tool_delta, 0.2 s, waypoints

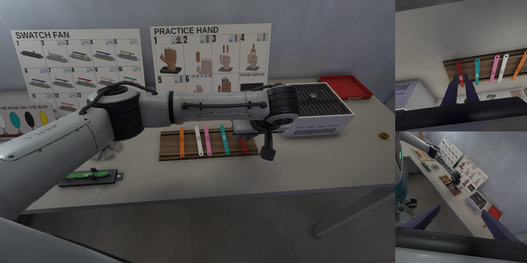R 414 96 35, -37 64 68, 69 -29 66, 128. L 147 470 395, -4 89 46, -100 -1 -7, 19. Base. Head 17 49. Camera 518, 0 75 66, 100 0 0

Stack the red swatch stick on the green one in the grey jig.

R500500500500500500500 L501499502501500500500 B500500500
